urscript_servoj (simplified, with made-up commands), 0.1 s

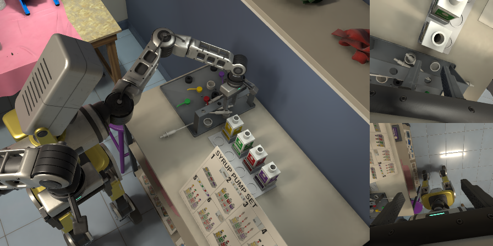R joints 161 3 -124 63 -18 107 -131, 340 -25 586, 0 0 -100, 0 -100 0, 110. L joints 74 120 -89 82 108 -77 -39, 153 660 186, 10 -10 -99, 1 -99 10, 39. Torso joints 479. Base. Camera 642 -20 1302, -40 36 -84, 62 78 4
right: servoj([2.8110, 0.0567, -2.1657, 1.1059, -0.3173, 1.8749, -2.2944])
right: rq_move(0)
left: servoj([1.2927, 2.0930, -1.5577, 1.4385, 1.8831, -1.3521, -0.6823])
left: rq_move(165)
set_torso([0.479])
set_base([0.000, 0.000, 0.0000])

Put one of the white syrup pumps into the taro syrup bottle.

right: servoj([2.8108, 0.0566, -2.1657, 1.1081, -0.3176, 1.8726, -2.2939])
left: servoj([1.3950, 2.1950, -1.6941, 1.3185, 2.0446, -1.3674, -0.7436])
set_base([0.000, 0.000, 0.0003])
